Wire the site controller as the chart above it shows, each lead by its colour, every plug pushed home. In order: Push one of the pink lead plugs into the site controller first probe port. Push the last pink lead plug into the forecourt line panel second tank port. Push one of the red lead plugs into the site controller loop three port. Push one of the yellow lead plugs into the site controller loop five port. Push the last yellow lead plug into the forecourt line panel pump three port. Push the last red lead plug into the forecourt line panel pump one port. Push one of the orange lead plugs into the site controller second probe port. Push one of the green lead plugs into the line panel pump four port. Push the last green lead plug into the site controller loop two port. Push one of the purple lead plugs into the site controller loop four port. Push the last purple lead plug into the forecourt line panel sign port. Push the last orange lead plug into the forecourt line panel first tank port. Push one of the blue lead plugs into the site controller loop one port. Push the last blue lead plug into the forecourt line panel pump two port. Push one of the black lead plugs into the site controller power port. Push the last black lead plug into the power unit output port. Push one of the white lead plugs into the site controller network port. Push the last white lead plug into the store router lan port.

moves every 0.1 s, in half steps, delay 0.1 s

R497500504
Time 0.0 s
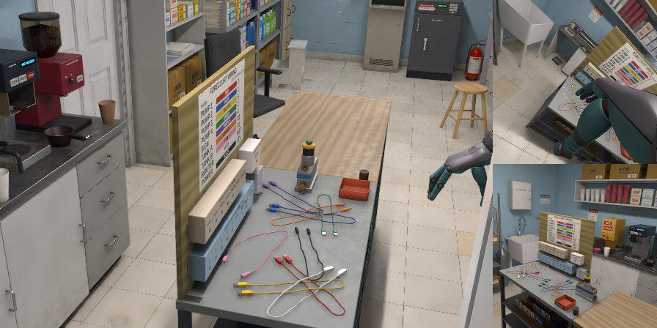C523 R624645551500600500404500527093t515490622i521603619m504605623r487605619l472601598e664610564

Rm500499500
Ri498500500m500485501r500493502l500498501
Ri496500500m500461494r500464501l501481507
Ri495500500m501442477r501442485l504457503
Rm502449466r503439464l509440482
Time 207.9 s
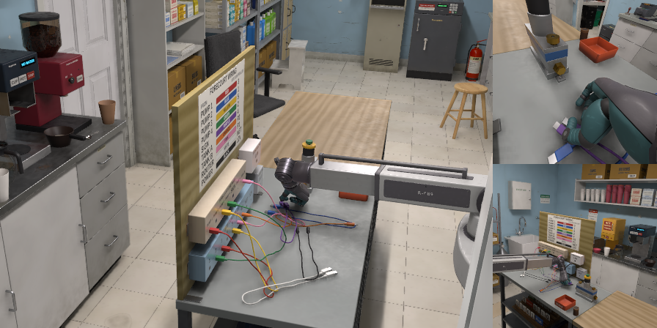C523 R549749749471587539593516534010t517527604i517568606m507536586r491532579l482532570e561700706

R509494477506526481500
R510494480506526481500
R507496487502516488500
hold
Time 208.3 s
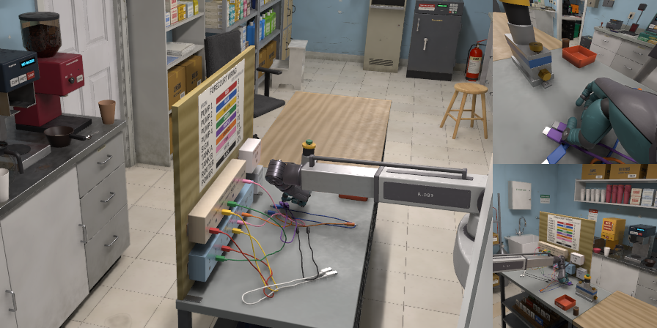C523 R551748745488588546598503519010t517527604i517568606m507536586r491532579l482532570e553702704

hold
hold
R483500492492490507500
R468502485485480513500
R463502482482476517500
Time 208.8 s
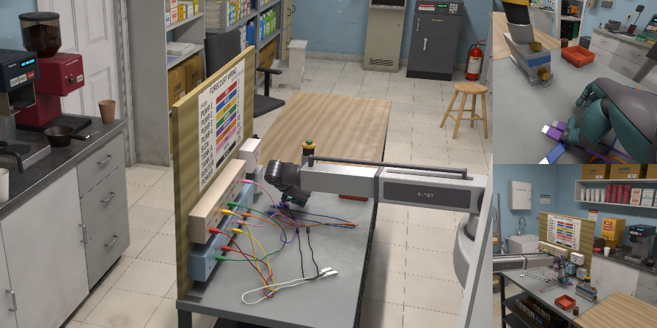C523 R549748744484589542597507523010t517527604i517568606m507536586r491532579l482532570e554700703

R463502482482476517500
R463500482482476517500
R465502482483476515500
R480510490488486510500
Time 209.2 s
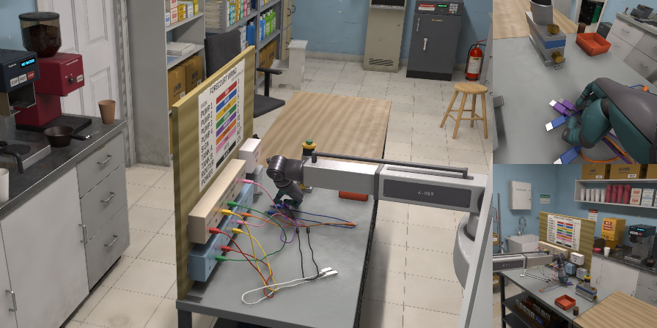C523 R540748739466591525590523538010t517527604i517568606m507536586r491532579l482532570e556696703

R494516499
R500516502
R500514502
R500510500
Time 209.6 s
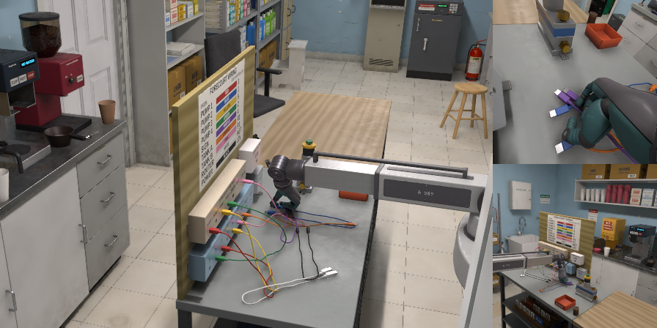C523 R538751738463591520587527541010t517527604i517568606m507536586r491532579l482532570e556698703

hold
R510502502i500501500
R519502506
R525502507
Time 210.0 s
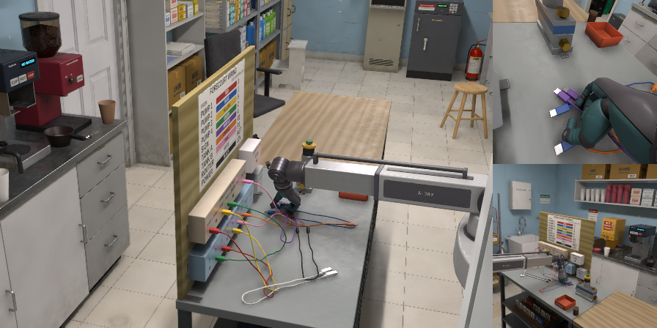C523 R540752738463591520587527541010t517527604i518567605m507536586r491532579l482532570e558699703

R525502505i499502501
R525502505
R525500507i499503501
R523500507
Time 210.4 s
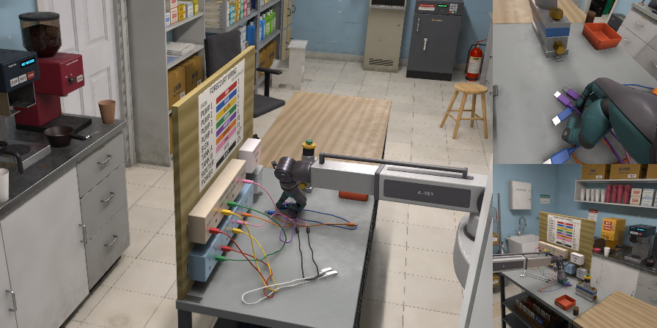C523 R545752739463591520587527541010t517527604i518567605m507536586r491532579l482532570e564699704

R522502505
R514502503
R504498503i499503501
R500490502
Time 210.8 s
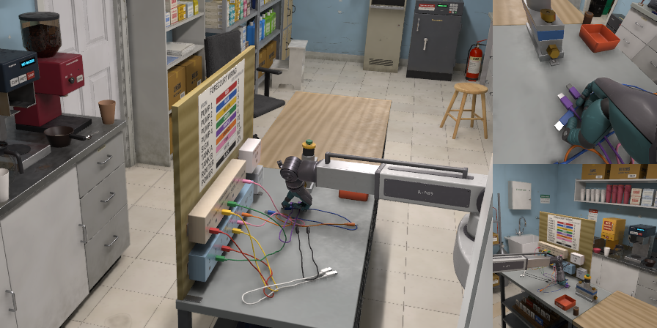C523 R549752740463591520587527541010t517527604i518568605m507536586r491532579l482532570e567698704

R500482502502498500500
R502484500509488496500i500500501
R506490499518480492500i500498500
R509494498523478488500
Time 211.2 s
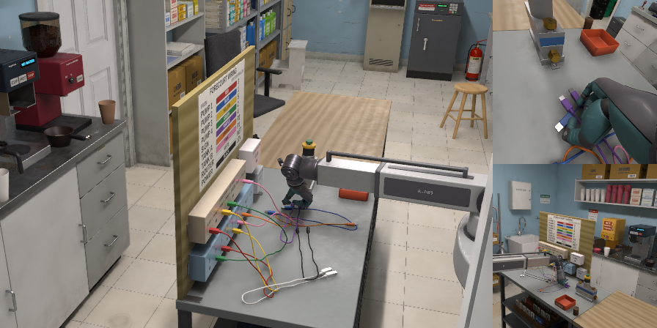C523 R550749740464590522585522547011t517527604i517570606m507536586r491532579l482532570e568697701

R509496498523476488500
R508496500521476488500
R508498500520478490500
R504498501513488495500
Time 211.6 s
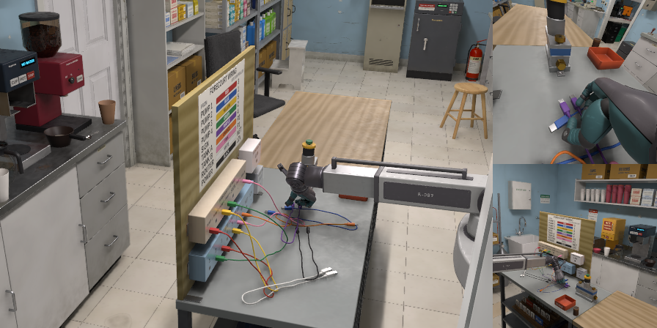C523 R552748740467589531576506564011t517527604i517569606m507536586r491532579l482532570e573701693

hold
R500500502500500500500
hold
hold
R499492496500514500500
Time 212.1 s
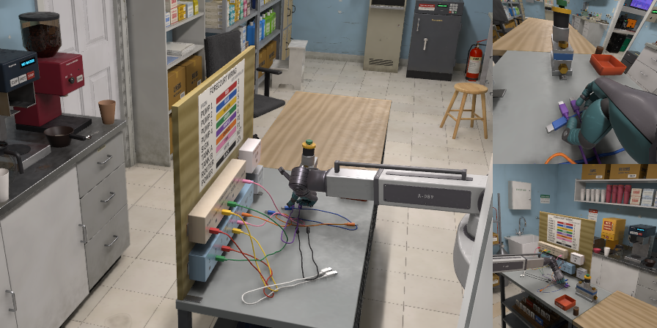C523 R552748740467588533574502567011t517527604i517569606m507536586r491532579l482532570e573702693

R497482493500528500500
R495482493500534500500
R495488495500536500500
R496494497500536500500
